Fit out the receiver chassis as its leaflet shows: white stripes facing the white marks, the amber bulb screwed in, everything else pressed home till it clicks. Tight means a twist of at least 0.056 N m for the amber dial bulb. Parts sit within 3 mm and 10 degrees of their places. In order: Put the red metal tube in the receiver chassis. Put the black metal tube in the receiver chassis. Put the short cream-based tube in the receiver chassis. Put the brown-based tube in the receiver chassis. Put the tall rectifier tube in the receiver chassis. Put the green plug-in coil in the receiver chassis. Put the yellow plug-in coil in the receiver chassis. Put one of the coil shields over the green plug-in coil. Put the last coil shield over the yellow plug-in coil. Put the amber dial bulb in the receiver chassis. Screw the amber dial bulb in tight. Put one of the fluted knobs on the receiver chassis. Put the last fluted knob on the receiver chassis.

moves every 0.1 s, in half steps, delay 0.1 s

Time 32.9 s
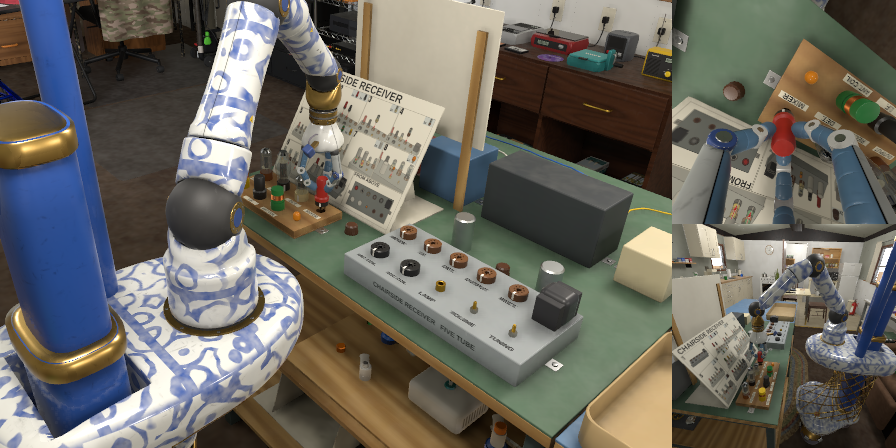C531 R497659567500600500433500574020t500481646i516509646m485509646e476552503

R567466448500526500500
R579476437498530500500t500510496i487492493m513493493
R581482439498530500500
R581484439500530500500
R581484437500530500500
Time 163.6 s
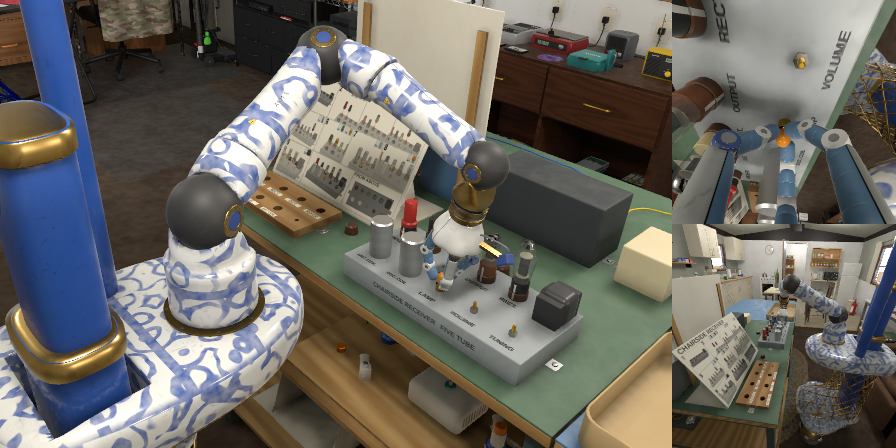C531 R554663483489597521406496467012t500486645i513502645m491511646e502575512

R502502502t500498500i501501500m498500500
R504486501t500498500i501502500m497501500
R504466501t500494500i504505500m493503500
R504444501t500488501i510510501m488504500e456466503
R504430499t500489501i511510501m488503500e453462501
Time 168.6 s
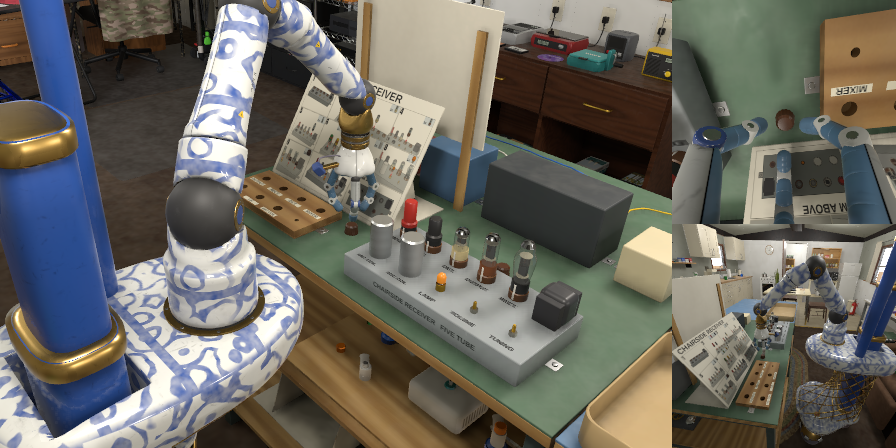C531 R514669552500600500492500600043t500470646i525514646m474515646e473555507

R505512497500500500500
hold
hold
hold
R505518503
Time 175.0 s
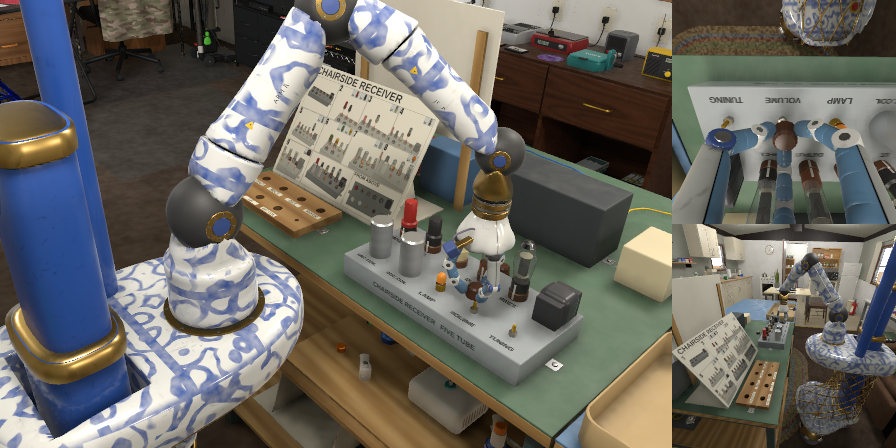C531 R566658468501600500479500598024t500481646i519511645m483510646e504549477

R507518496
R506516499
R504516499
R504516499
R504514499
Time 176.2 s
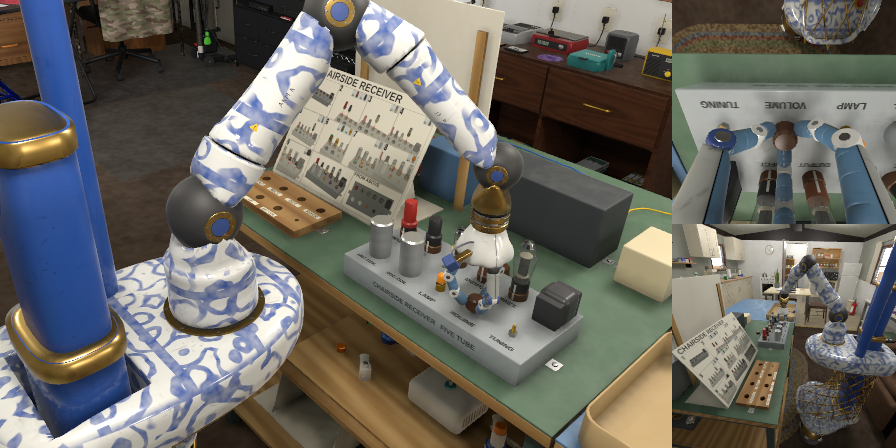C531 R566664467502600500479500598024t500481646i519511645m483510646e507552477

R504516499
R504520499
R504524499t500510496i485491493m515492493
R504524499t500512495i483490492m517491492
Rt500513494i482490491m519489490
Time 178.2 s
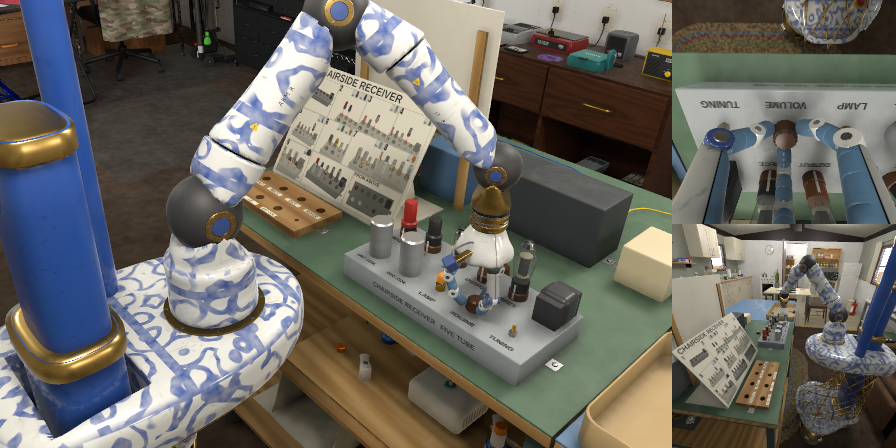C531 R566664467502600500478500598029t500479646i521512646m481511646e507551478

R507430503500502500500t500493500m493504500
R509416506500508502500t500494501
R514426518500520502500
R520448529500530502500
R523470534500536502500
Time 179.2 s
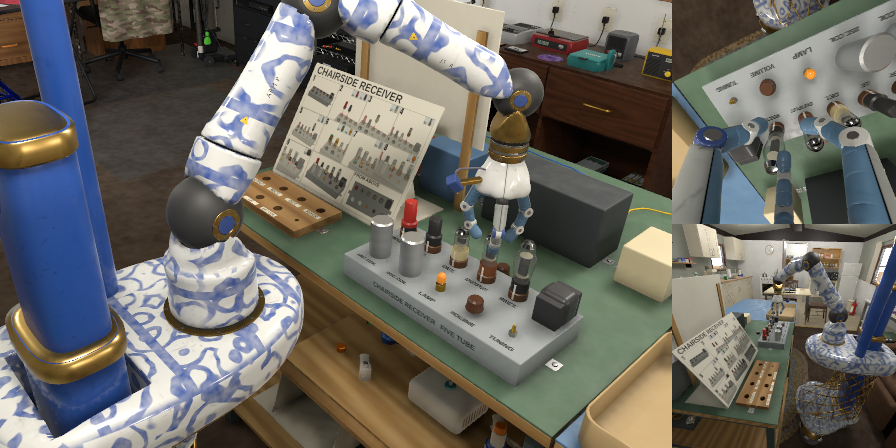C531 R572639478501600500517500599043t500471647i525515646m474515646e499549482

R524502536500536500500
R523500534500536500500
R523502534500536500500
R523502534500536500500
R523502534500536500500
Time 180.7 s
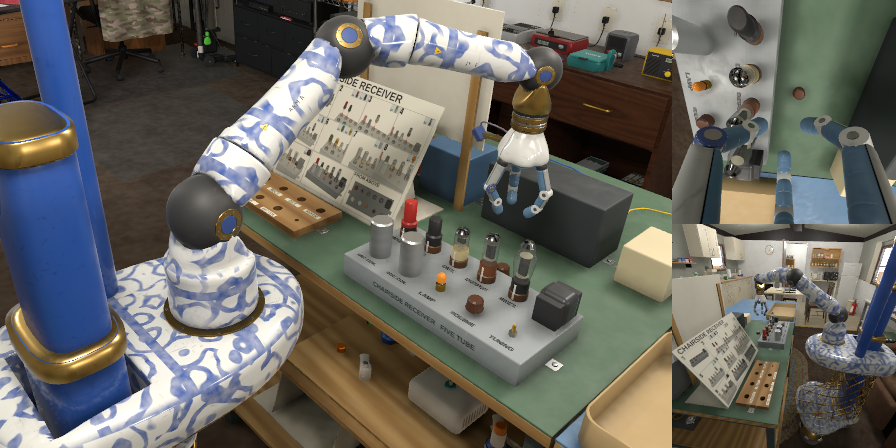C531 R586638507500600499594500534043t500471647i525515646m474515646e511569499

R523546532500534500500
R519572523502524498500
R513596512502514498500
R507604505e486524533
R507598503
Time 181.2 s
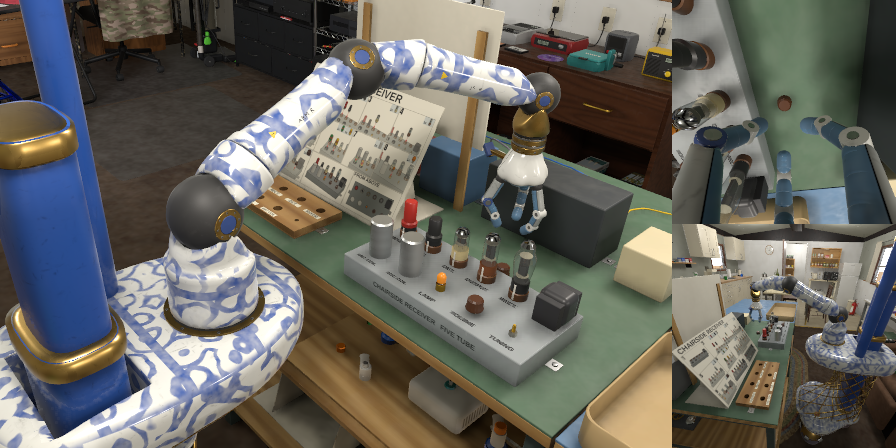C531 R590651515500600500600500505043t500471647i525515646m474515646e515579503

R504578501
R504554499
R504528501500500500500
R504512501
hold
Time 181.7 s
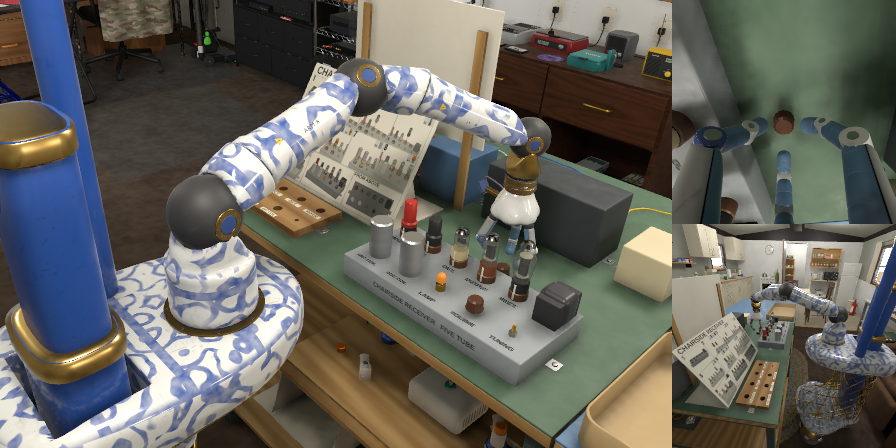C531 R590672515500600500600500504043t500471647i525515646m474515646e517587506

hold
hold
R506520501500506500500
R504534501500510500500
R504536501500510500500
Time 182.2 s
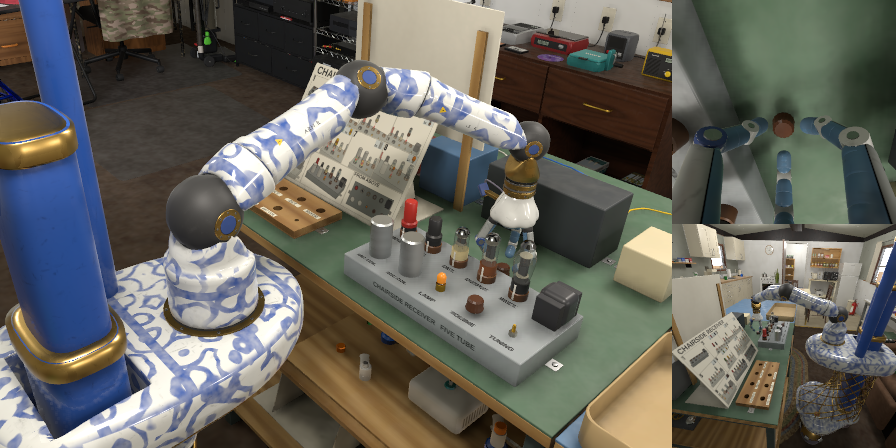C531 R591675515500600500600500501043t500471647i525515646m474515646e517588506

R504530499500510500500
R504518499
hold
hold
hold
R506500501t500505500i497498500m504498500
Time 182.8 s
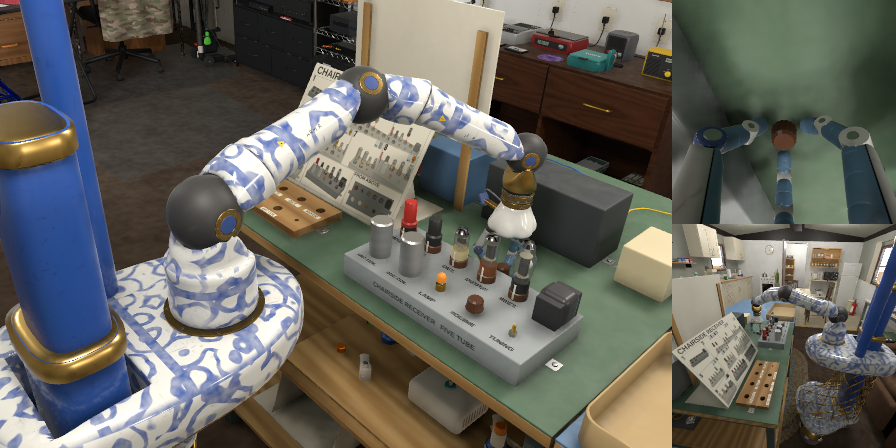C531 R590679515500600500600500496043t500471647i525515646m474515646e518590507

hold
Rt500505500m504498500
R504506501t500505500i497498500m504498500
Rt500505500i497498500m504498500
R504506501t500505500i497498500m504498500
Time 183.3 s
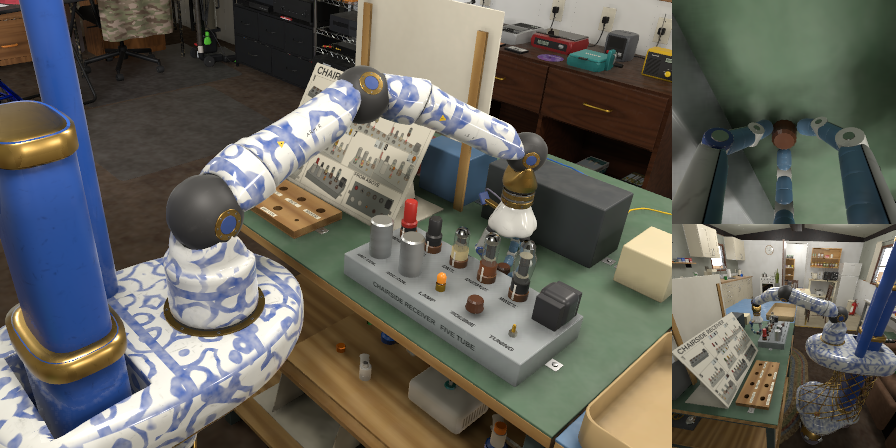C531 R590679515500600500600500496034t500477647i522513646m478513646e518590506

Rt500505500i497498500m504498500
Rt500503500i499500500m504497500
Rt500503498i496498498m504497498
Rt500509495i488493495m511493494
Rt500515492i482489490m518489489
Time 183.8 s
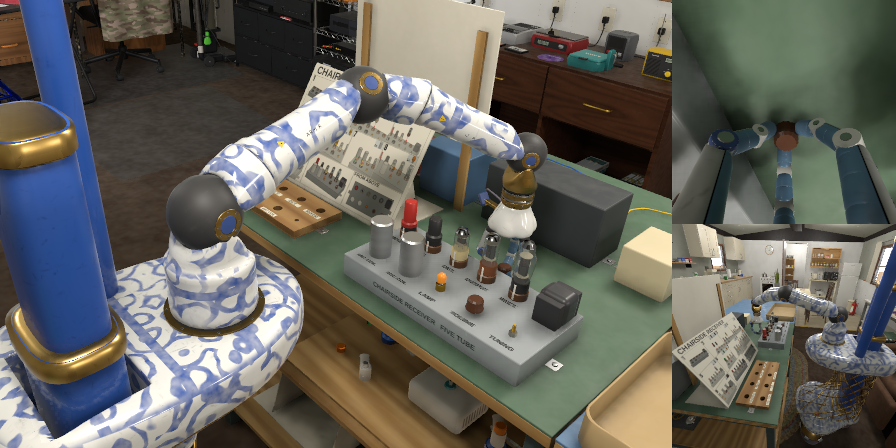C531 R590679515500600500600500496026t500481647i520512646m482511647e518590507

Rt500516493i481489490m519489489
R504502501t500515493
R504500501m518489490
R504490501
R506476501
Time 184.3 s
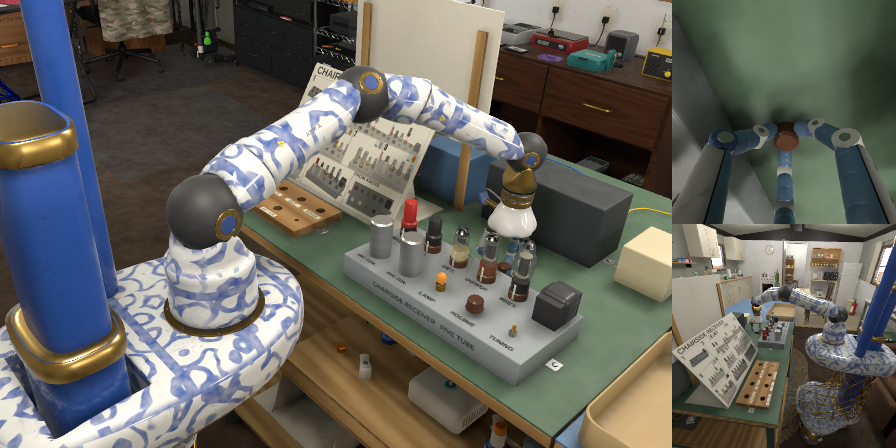C531 R590678515500600500600500496023t500483646i519511646m483511646e518590507

R506454501
R506432501e467454509
R504416501
R505404503
R506398501
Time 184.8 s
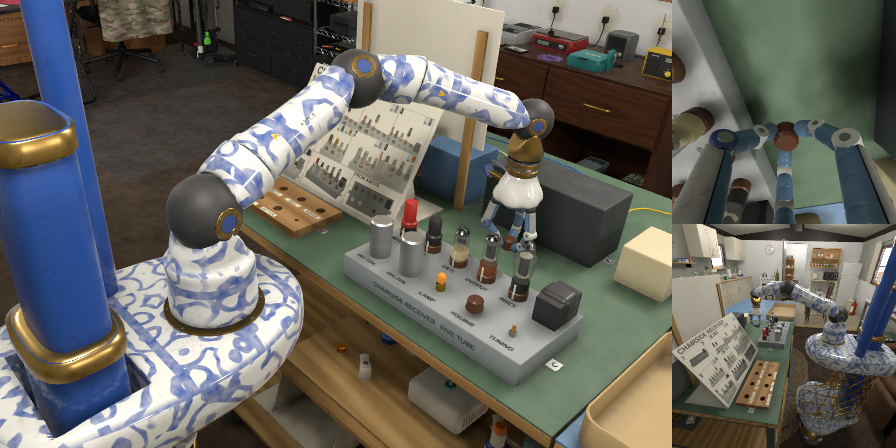C531 R590660515501600500600499496023t500483646i519511646m483511646e515583505

R505400495
R501412477498488502500
R497426456500476502500e463442487
R494454438500470502500
R490482431500466500500
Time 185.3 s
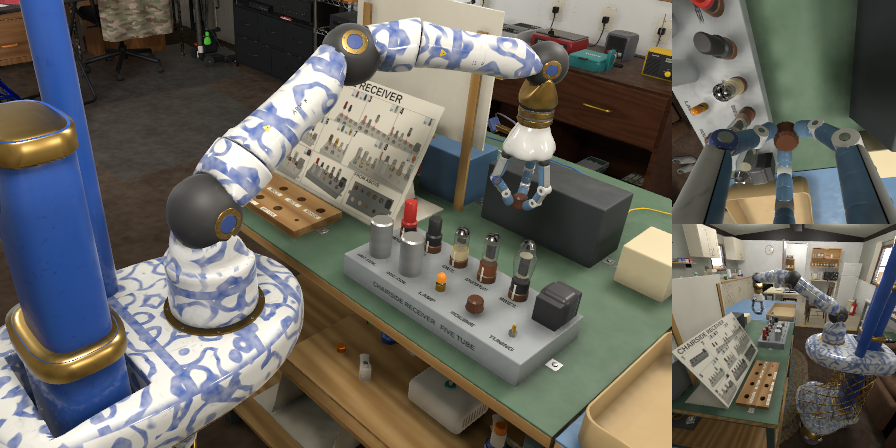C531 R589635508501600500600499508023t500483646i519511646m483511646e513571499

R492494428498464500500
R490498429498464502500
R491502426498464502500
R491502426498464500500
R491500426500464500500
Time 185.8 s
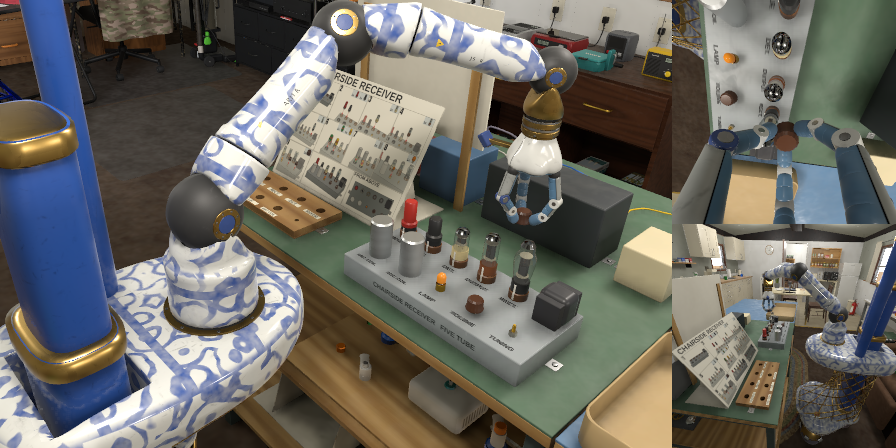C531 R586634488501600500591499541023t500483646i519511646m483511646e509561492

R491500426500464500500
R491502426498464500500e469464476
R489502427498464500500
R491504426498464500500
R492512428498466500500
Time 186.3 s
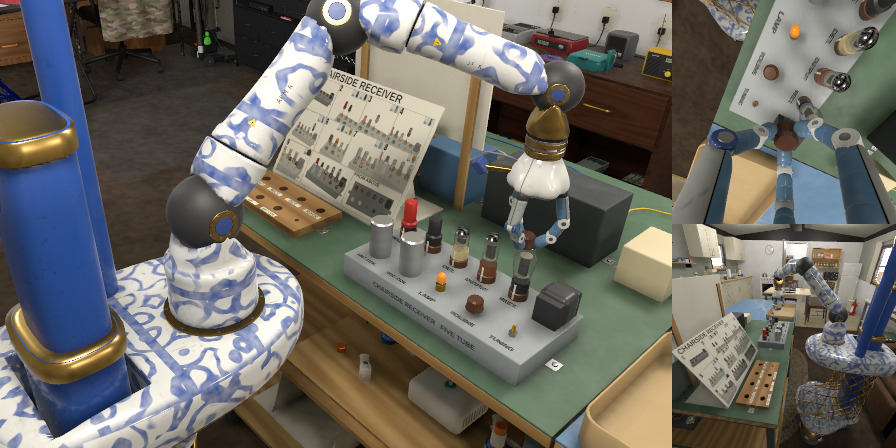C531 R582633469501600501574499568023t500483646i519511646m483511646e508554482

R493538434500470500500
R493566446500474500500i481490490m517488490
R500584469498484500500
R504592489e507510513
R504576499e501508516
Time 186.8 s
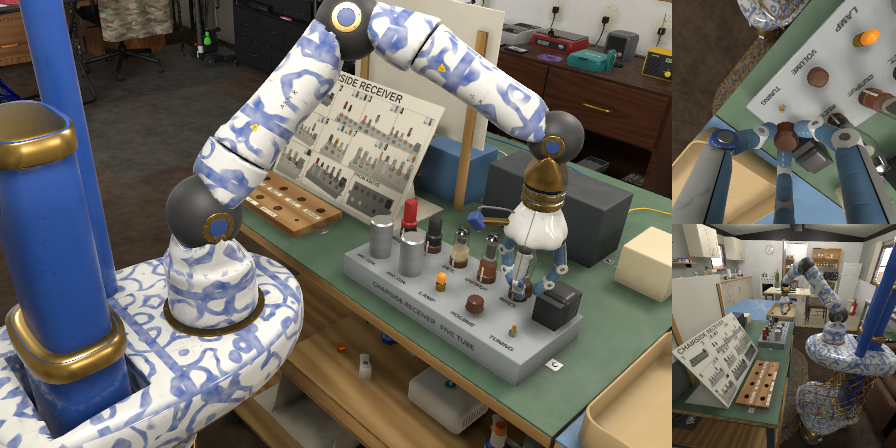C531 R580648453501600501554499584023t500483646i519511646m483510646e511554475

R502554500e494500511
R504530499
R504512499500500500500
hold
R506504499
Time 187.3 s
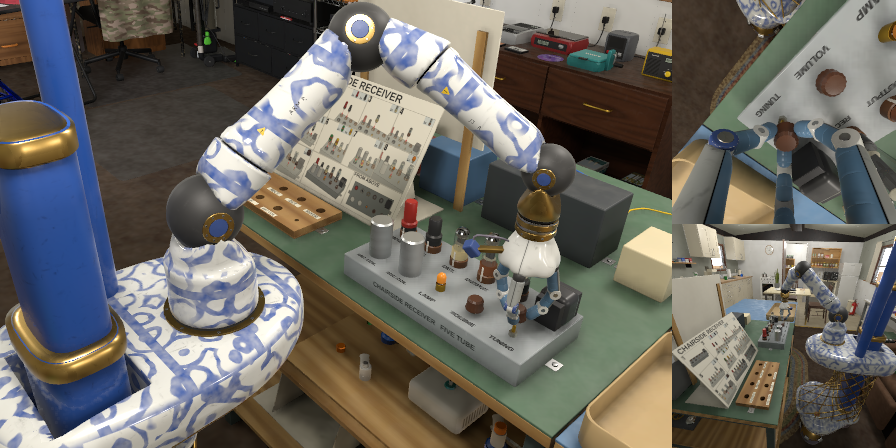C531 R579658453501600500554499584023t500483646i519511645m483510646e516559477

hold
hold
hold
R503508495
R503514493
R503516495
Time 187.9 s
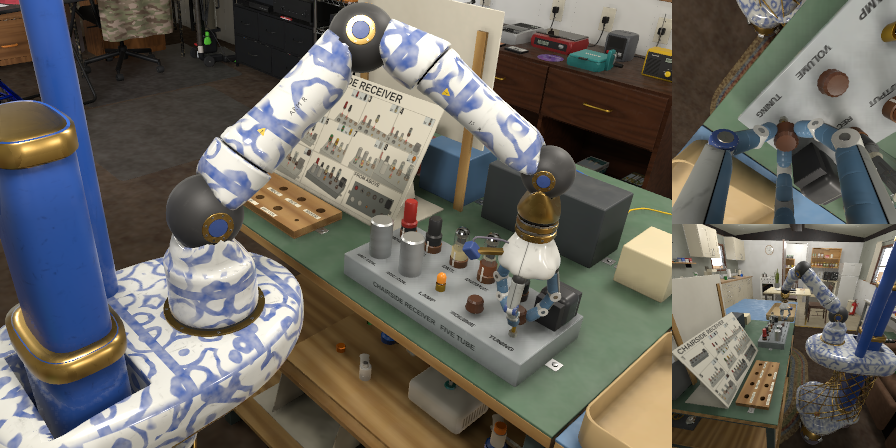C531 R579659452501600500554499584023t500483646i519511645m483510646e516559477

R504516497
R504516499
R504516501498500498500
R504514501
R504512499500500500500
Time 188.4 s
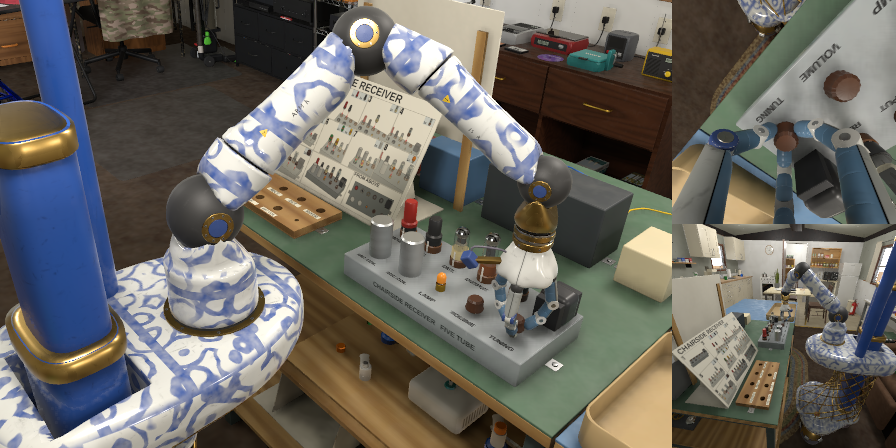C531 R579663452502600499554500584023t500483646i519511645m483510646e517560477

hold
hold
hold
R506510499
R506518499
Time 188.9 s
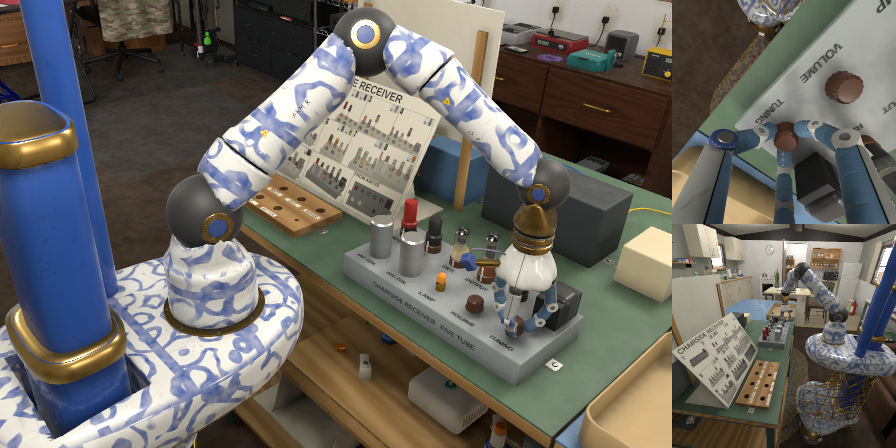C531 R579664452502600500554499584023t500483646i519511645m483510646e517561477

R504520499
R504522499
R504524501
R506522501
R506516501
R506508499
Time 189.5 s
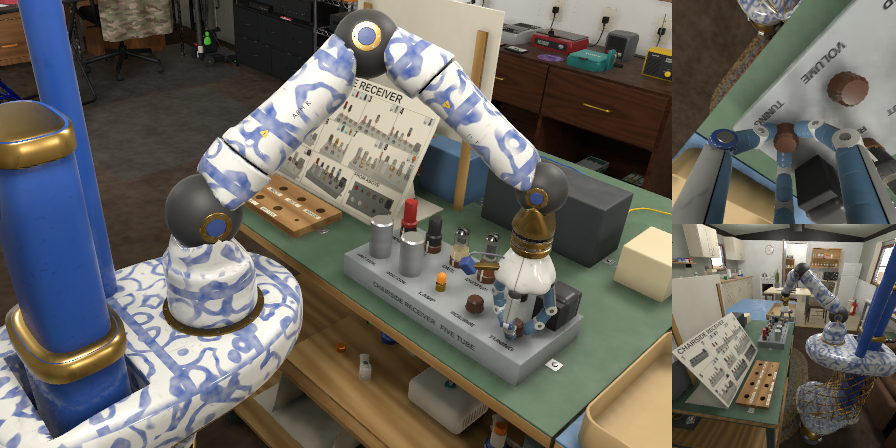C531 R579665452502600500554499584023t500483646i519511645m483510645e518561477

R506500499
R504494499
R504494499
Rm518489489
hold
R506496499
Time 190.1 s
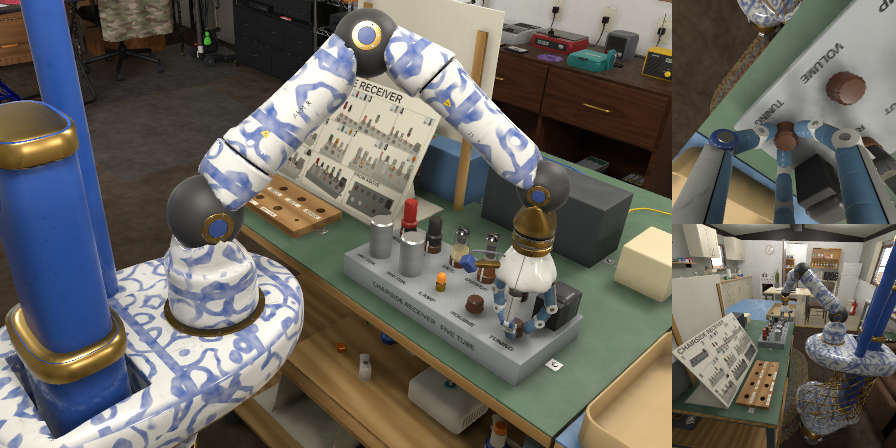C531 R579665452501600500554500584024t500482646i519511646m483510646e518561477

Rt500511495i486492493m514492492
R506498499t500504498i495497498m505497498
R506500499t500499500i500501500m499500500
Rt500499500i501501500m499501500
R504496499t500499500m498501500
R502482502t500498500i501501500m498501500
R500464502500496500500t500493500i504503500m495503500
R487454505500486502500t500491500i506504500m494503500e446454507
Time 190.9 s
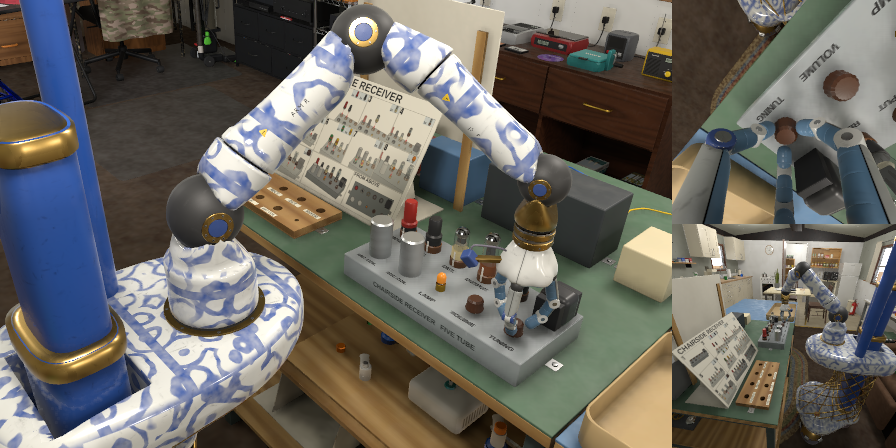C531 R579661452502600500553499585030t500479646i521512646m480512646e517560476

R473450509500476502500i504502500
R466452513500470502500t500496500
R462454514498468502500m498501500
R464456513498468502500
R464456513500468502500
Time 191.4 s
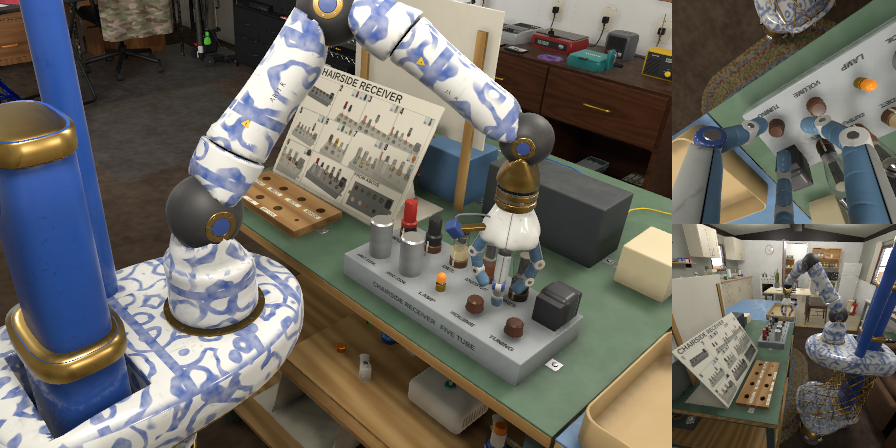C531 R570646455502600500531500595043t500470647i526515646m475515646e505549475

R464456513500468502500
R462456514498468502500
R464456513499468504500
R464454513501468504500
R466458513500468502500
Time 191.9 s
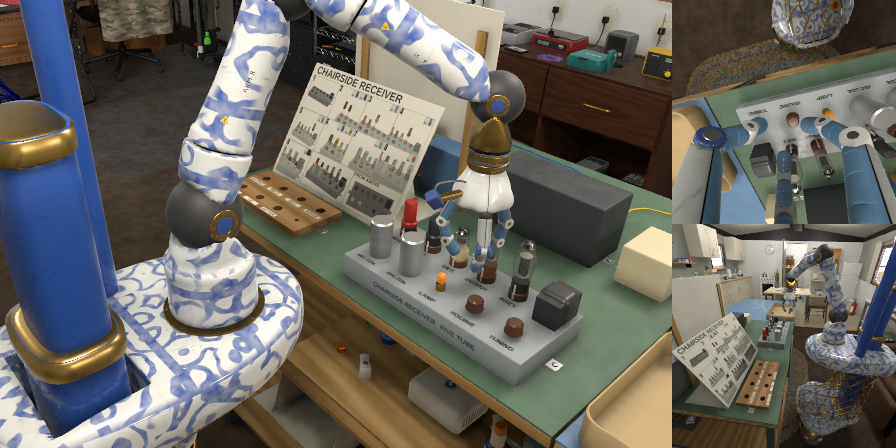C531 R558633459501600500500500600044t500470647i526515646m474515646e489540469

R470462512498470502500
R477470509498478502500
R487482507500486502500
R496492503500492502500
R502498502
